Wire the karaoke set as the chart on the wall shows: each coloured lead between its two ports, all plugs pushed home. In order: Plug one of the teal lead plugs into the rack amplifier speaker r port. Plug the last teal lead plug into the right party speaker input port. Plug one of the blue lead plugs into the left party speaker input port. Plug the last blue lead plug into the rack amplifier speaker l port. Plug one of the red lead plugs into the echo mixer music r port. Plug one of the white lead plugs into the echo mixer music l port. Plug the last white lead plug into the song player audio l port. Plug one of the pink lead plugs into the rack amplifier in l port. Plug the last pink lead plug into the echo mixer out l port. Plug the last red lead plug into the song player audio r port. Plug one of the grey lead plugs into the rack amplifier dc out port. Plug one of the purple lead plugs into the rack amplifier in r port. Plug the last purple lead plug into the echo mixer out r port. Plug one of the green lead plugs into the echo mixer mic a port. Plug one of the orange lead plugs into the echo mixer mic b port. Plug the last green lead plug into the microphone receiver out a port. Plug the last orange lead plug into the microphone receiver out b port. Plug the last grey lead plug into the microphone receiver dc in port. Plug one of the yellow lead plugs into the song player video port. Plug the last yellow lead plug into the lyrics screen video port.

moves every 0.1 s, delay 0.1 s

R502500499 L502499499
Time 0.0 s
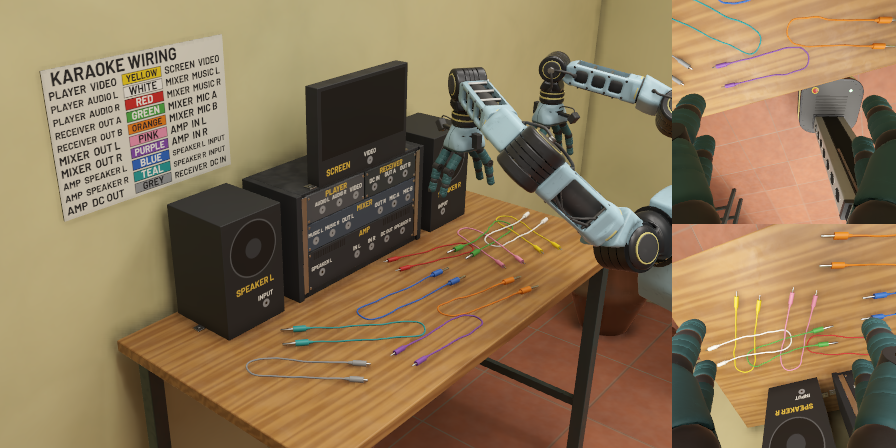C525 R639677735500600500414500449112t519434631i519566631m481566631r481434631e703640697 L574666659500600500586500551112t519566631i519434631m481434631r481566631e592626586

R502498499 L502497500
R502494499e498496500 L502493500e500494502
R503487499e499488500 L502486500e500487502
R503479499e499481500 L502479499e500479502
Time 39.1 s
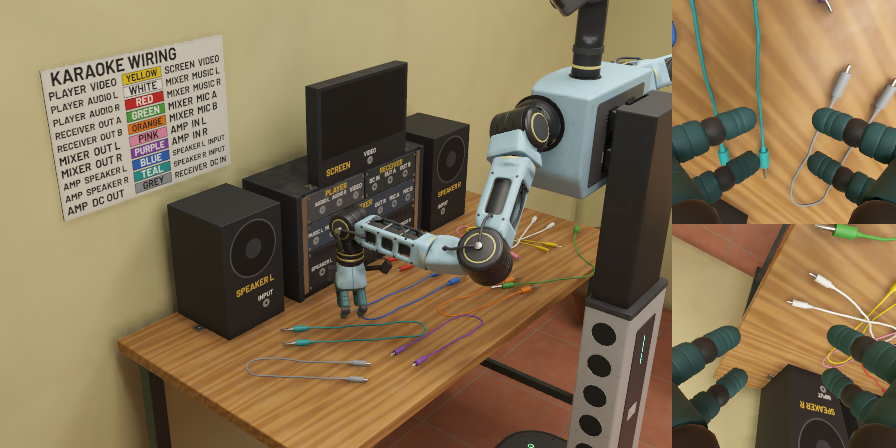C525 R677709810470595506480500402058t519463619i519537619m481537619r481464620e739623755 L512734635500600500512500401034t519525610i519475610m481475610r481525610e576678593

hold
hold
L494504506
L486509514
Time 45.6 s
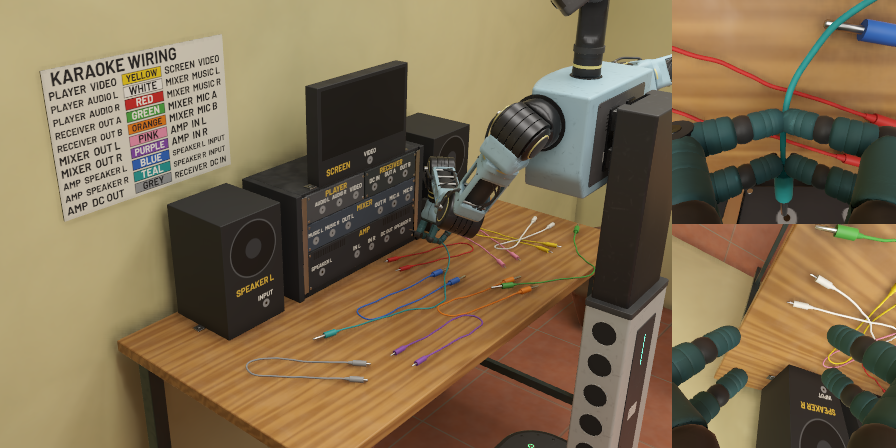C525 R677710810470595506480500402058t519463619i519537619m481537619r481464619e739623755 L571747746496600503432499426000t519505608i519494607m481492608r481508608e576689668

hold
hold
hold
L498500500
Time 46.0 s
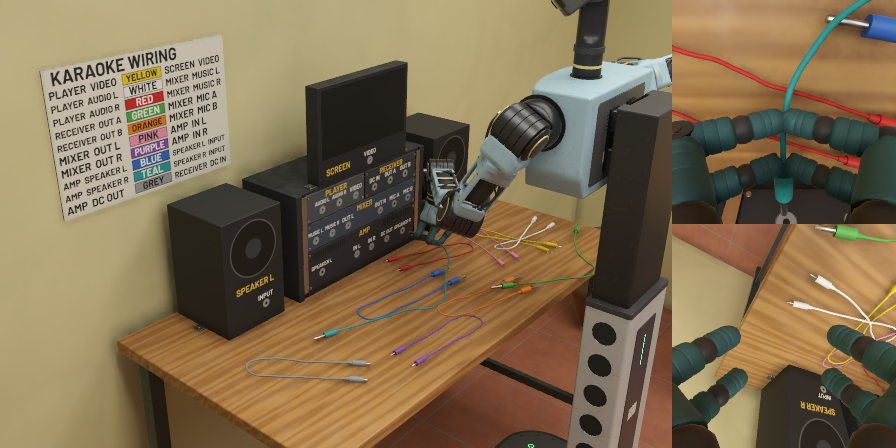C525 R677710810470595506480500402058t519463619i519537619m481537619r481464620e739623755 L571748746496600503432500427000t519505608i519494607m481492608r481508608e575689668

L497500501
L495500502
L494500502501501500500
L494500502
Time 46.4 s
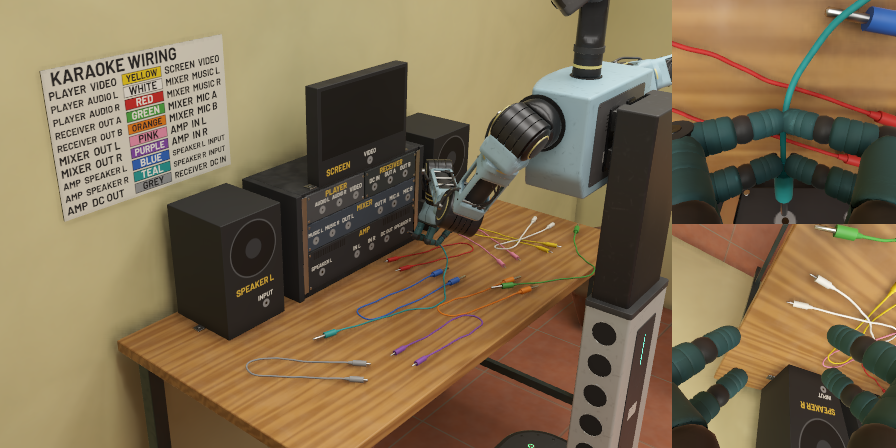C525 R677710810470595506480500402058t519463619i519537619m481537619r481464620e739623755 L570748747496600503432500427000t519505608i519494607m481492608r481508608e575689668

L494501502
L494501502500501500500
L494500503
L494500503
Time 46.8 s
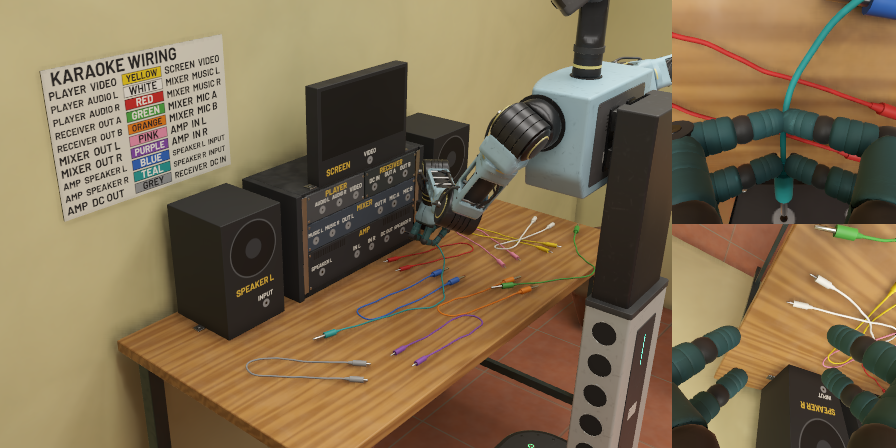C525 R677710810470595506480500402058t519463619i519537619m481537619r481464620e739623755 L567748748496600504431500427000t519505608i519494607m481492608r481508608e574688670

L495499504
L495498504
L495498504
L494498503501500501500
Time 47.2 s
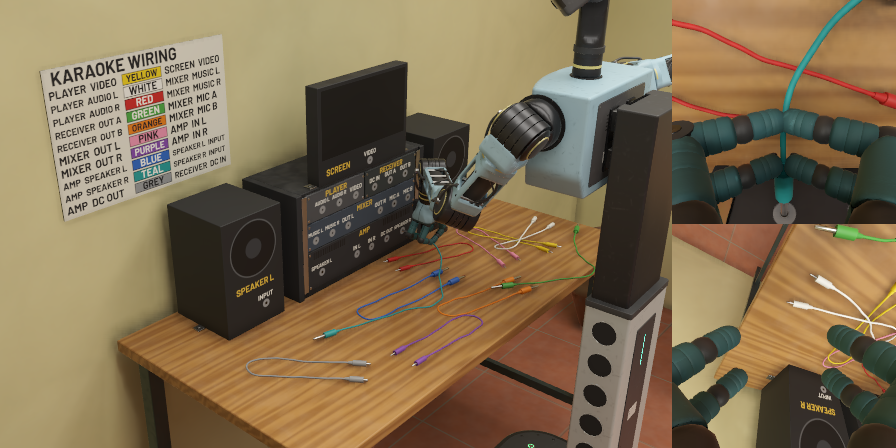C525 R677710810470595506480500402058t519463619i519537619m481537619r481464620e739623755 L566748750496600504431500428000t519505608i519494607m481492608r481508608e574686671

L494499503
L494499503
L495499504
L494499505
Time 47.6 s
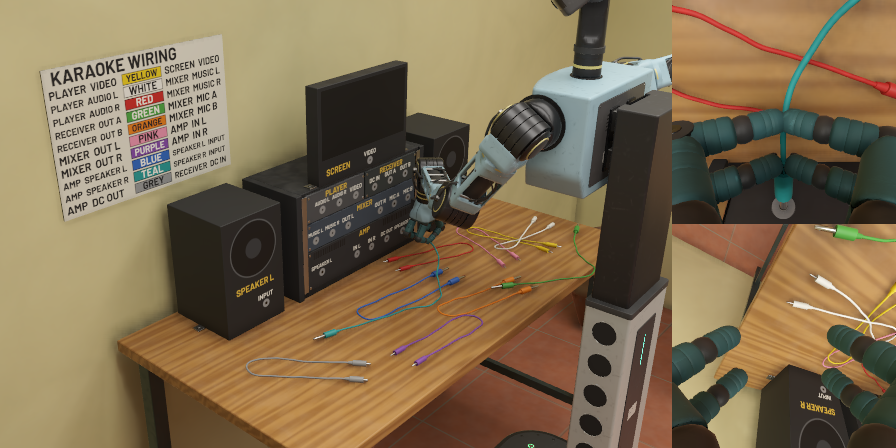C525 R677709810470595506480500402058t519463619i519537619m481537619r481464620e739623755 L564748751496600504431500428000t519505608i519494607m481492608r481508608e574686672

L493499506
L493499506
L493499505
L492499505
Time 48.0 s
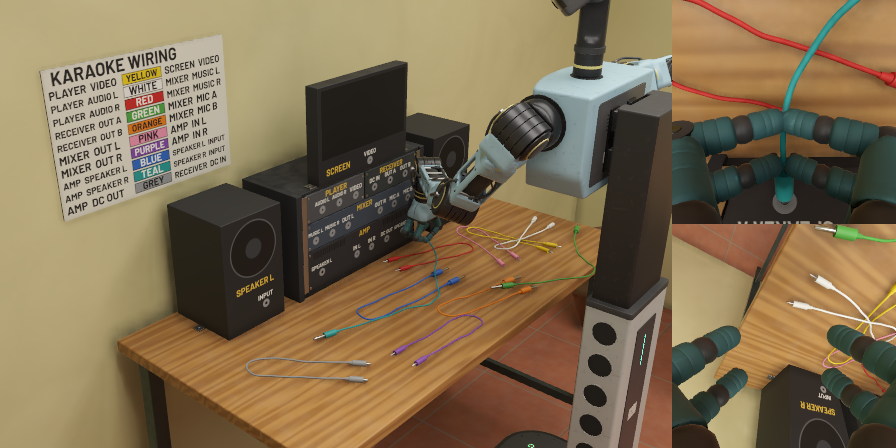C525 R677709810470595506480500402058t519463619i519537619m481537619r481464620e739623755 L563748752496600504431500428000t519505608i519494607m481492608r481508608e573684675

L491499506
L490500507
L491500507
L491499507
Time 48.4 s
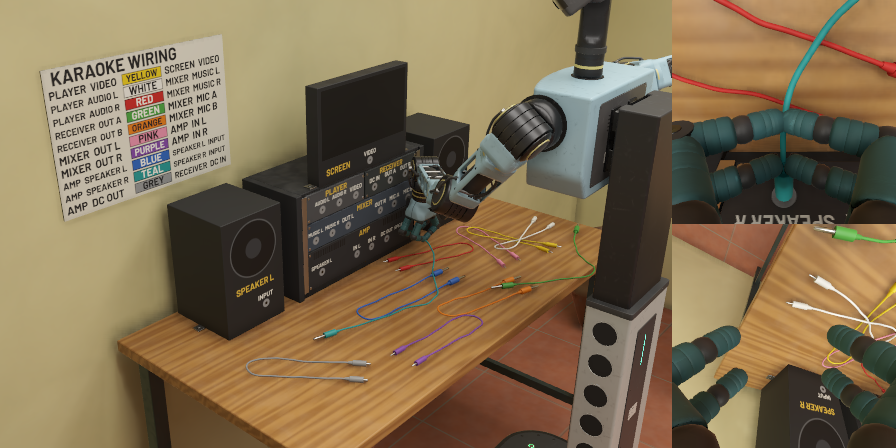C525 R677709810470595506480500402058t519463619i519537619m481537619r481464620e739623755 L561748754495600504431500428000t519505608i519494607m481492608r481508608e573682677

L493499506
L492499506
L493499505
L495499503
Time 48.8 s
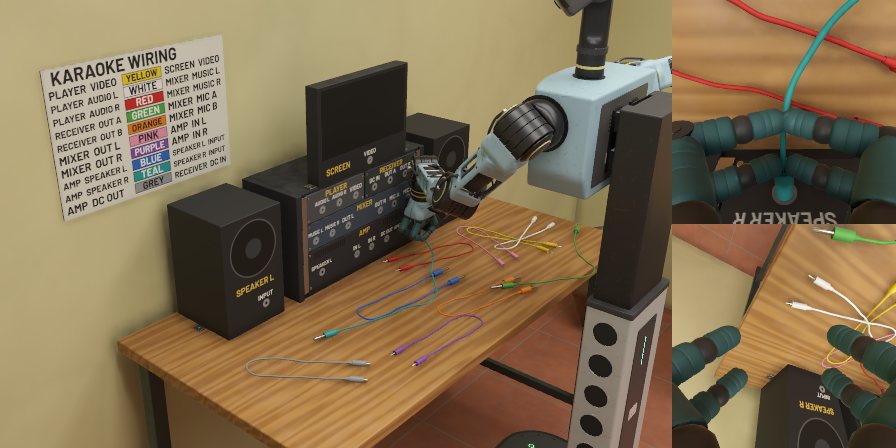C525 R678709809470595507480500402058t519463619i519537619m481537619r481464619e739623755 L561748754495600505431500428000t519505608i519494607m481492608r481508608e573682677

L497500501
L498499500
L499499499
L500500499
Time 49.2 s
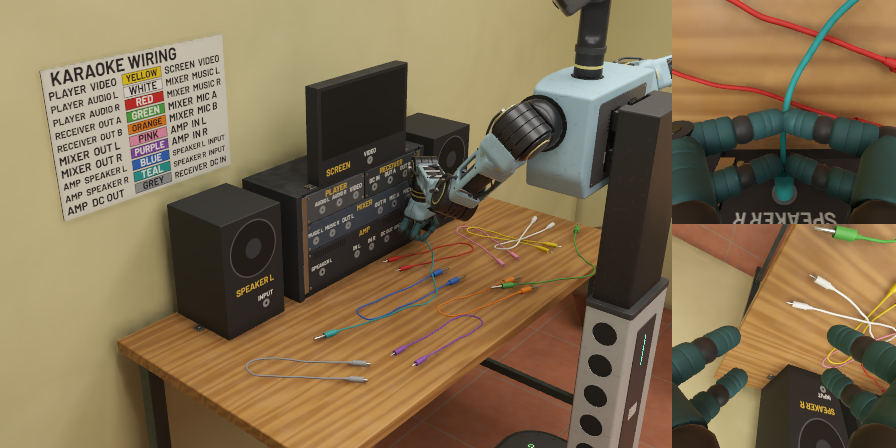C525 R677709810470595506480500402058t519463619i519537619m481537619r481464620e739623755 L561748754495600505431500428000t519505608i519494607m481492608r481508608e573682677

hold
hold
L499499499
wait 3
L499500500t500494494i500510491m500511491r500489491
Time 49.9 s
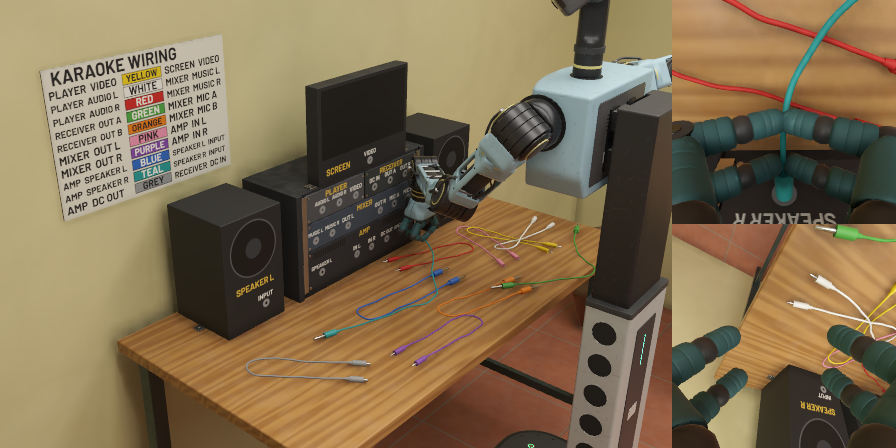C525 R677710810470595506480500402058t519463619i519537619m481537619r481464620e739623755 L561748754495600504431500428000t519505608i519494607m481492608r481508608e573683676

Lt500504499i500499498m500501497r500500497
Lt500516501i500486501m500488501r500512501
L499498499t500519503i500481503m500483502r500517502
L503492496t500517502i500481503m500482502r500518502
L507484489t500508500i500490501m500490501r500510501
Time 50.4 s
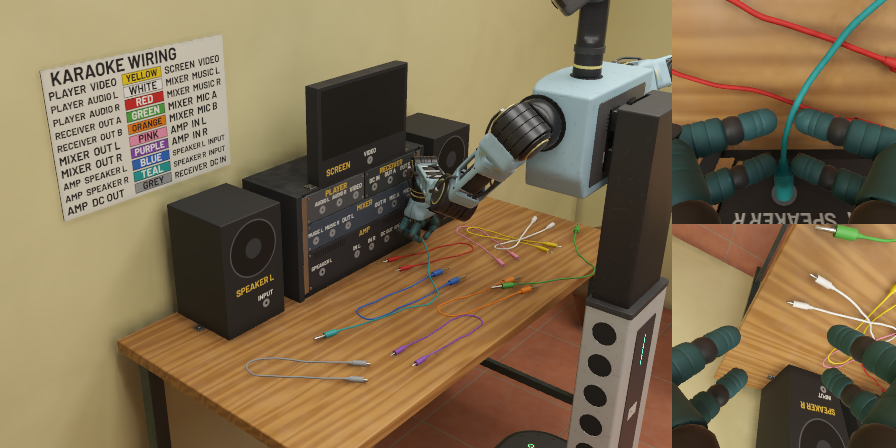C525 R677710810470595506480500402058t519463619i519537619m481537619r481464620e739623755 L561748754495600504431500428023t519521609i519481609m481481609r481519609e573683676

L508474473500497499500t500503500i500496500
L504467455499493499500m500500501
L491472438499487499500r500500501
L477481428498482499500
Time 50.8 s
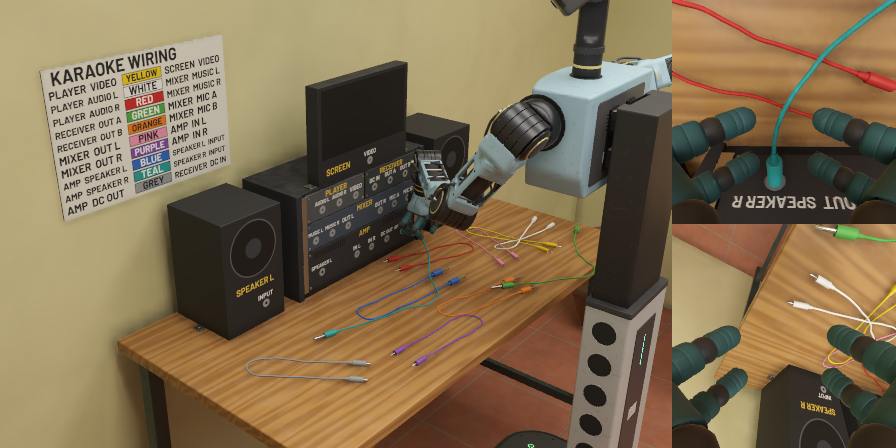C525 R677710810470595506480500402058t519463619i519537619m481537619r481464619e739623755 L563739745496600505434501425034t519525610i519475609m481475610r481525609e570689664

L466490423498479499500
L462495422498477499500m500500499
L460497422498477499500e497505438
L459497422498477499500r500500499
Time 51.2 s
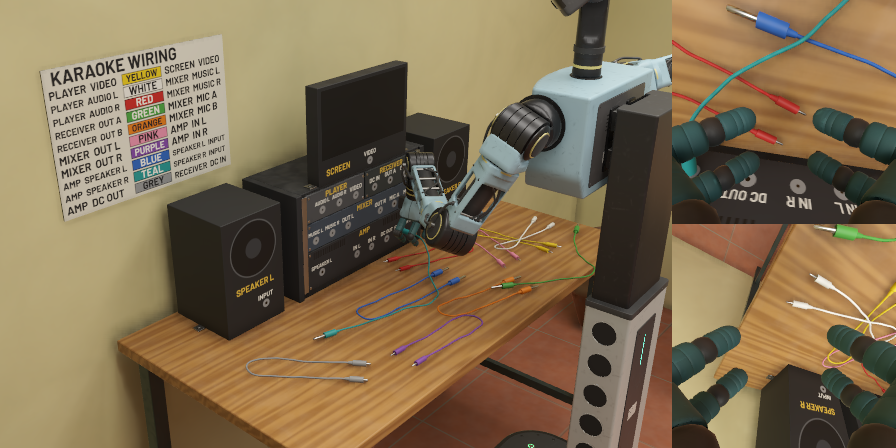C525 R677709810470595506480500402058t519463619i519537619m481537619r481464620e739623755 L552736721496600503454501411034t519525610i519475609m481475610r481525610e567692642

L458497421498477499500
L457498421498477499500
L457498421498476499500
L457498422498476499500
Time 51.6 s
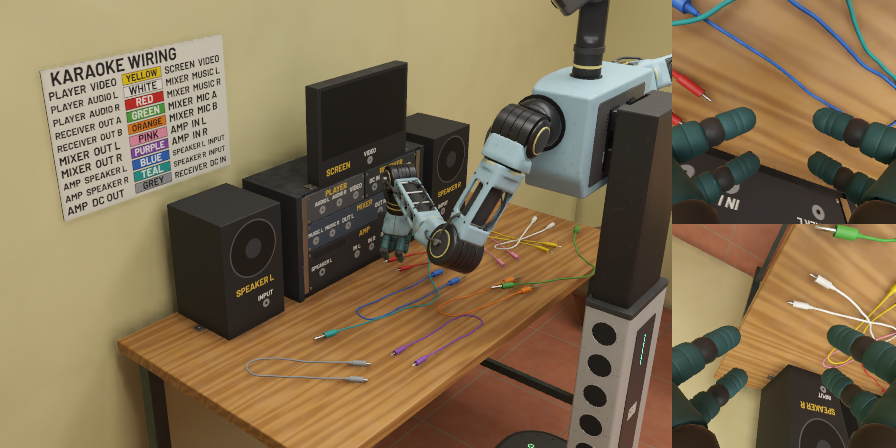C525 R677710810470595506480500402058t519463619i519537619m481537619r481464620e739623755 L540735699497600502475501403034t519525610i519475609m481475609r481525609e567692627

L457498422499477499500e507486453
L457498422499477499500
L457499421499477500500
L456499421499477500500
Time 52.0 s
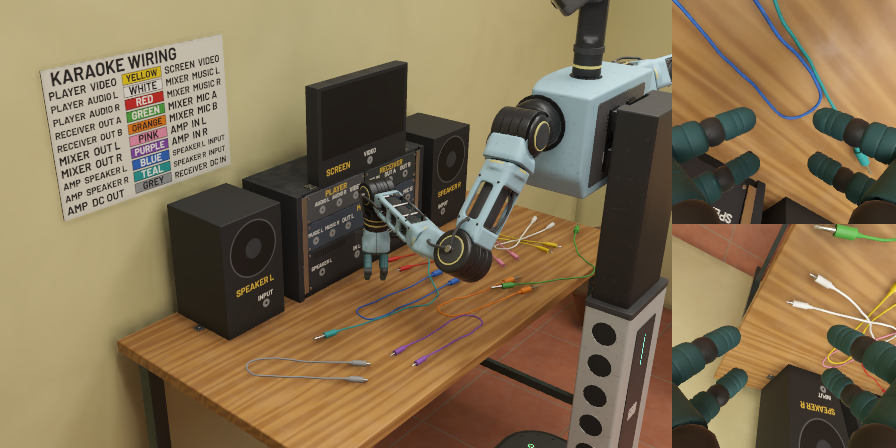C525 R677710810470595506480500402058t519463619i519537619m481537619r481464620e739623755 L526734674499600501501501400034t519525610i519475609m481475609r481525609e569687611

L456500421499477500500
L456499422499477499500
L456499422499476499500
L456499422499477499500
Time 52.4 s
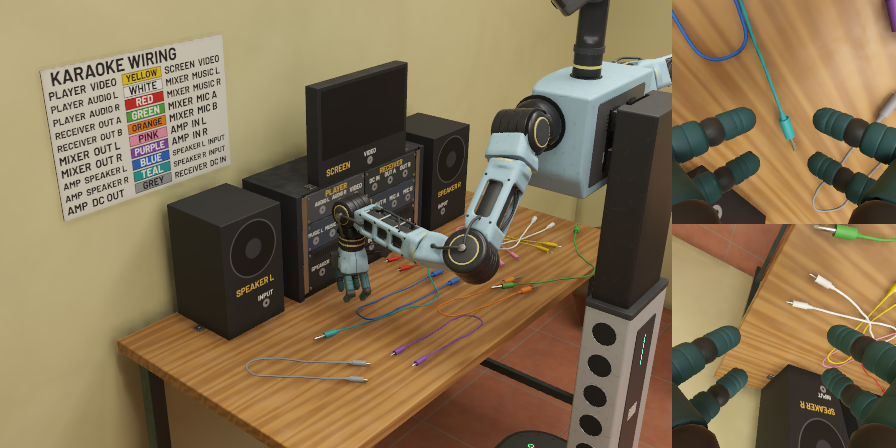C525 R677709810470595506480500402058t519463619i519537619m481537619r481464620e739623755 L510734646500600500530500405034t519525610i519475609m481475609r481525609e571681600

L457500424499479500500
L461500429499482500500
L469500443499487500500
L478499459
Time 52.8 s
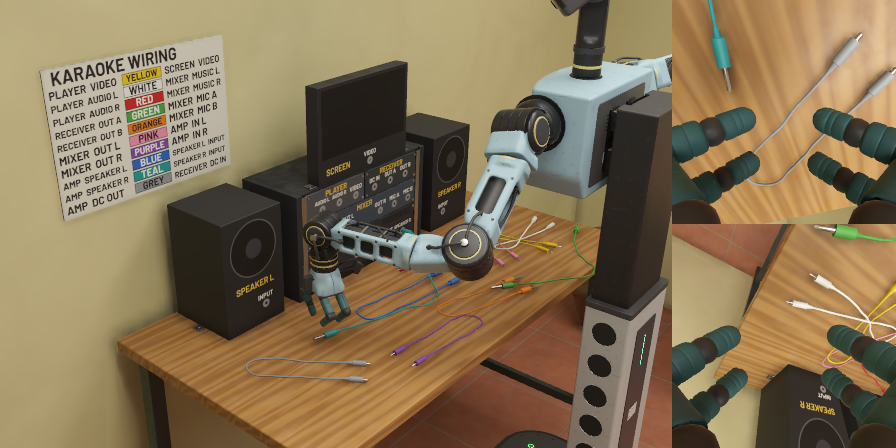C525 R677709810470595506480500402058t519463619i519537619m481537619r481464620e739623755 L496734622501600500551500414034t519525610i519475609m481475609r481525609e567677598

L487499475
hold
L498499495499499501500
hold
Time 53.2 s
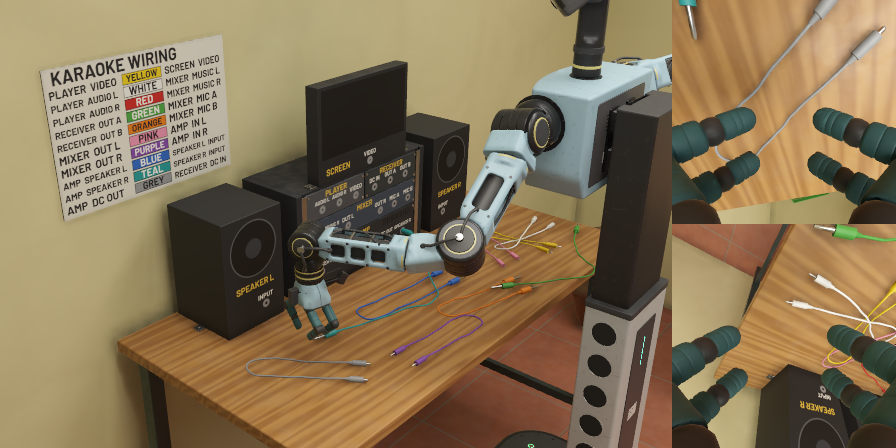C525 R677709810470595506480500402058t519463619i519537619m481537619r481464619e739623755 L491734615501600500554499416034t519525610i519475609m481475609r481525609e565675597

hold
hold
B500497500
B500486500
